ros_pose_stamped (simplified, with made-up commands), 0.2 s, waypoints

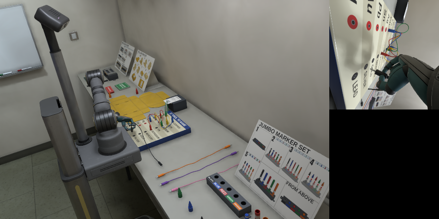R 236 244 90, 15 -80 -59, 98 18 0, 2, tips 15 28 90, 16 48 92, 6 38 53. Base. Camera -106 -1302 981, 31 84 -45, 90 -41 -14
pose: {position: {x: 0.2359, y: 0.2441, z: 0.0897}, orientation: {x: 0.571, y: 0.685, z: -0.290, w: 0.348}}
gripper: {position: 0.0019}
thumb: {thumb_x: 0.0150, thumb_y: 0.0282, thumb_z: 0.0903}
index: {index_x: 0.0159, index_y: 0.0476, index_z: 0.0918}
middle: {middle_x: 0.0056, middle_y: 0.0378, middle_z: 0.0530}
base: {forward: 0.0000, left: 0.0000, turn_left: 0.000}

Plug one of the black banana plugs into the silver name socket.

pose: {position: {x: 0.2361, y: 0.2439, z: 0.0844}, orientation: {x: 0.572, y: 0.685, z: -0.289, w: 0.347}}
gripper: {position: 0.0000}
thumb: {thumb_x: 0.0165, thumb_y: 0.0436, thumb_z: 0.0821}
index: {index_x: 0.0182, index_y: 0.0334, index_z: 0.0825}
middle: {middle_x: 0.0056, middle_y: 0.0378, middle_z: 0.0529}
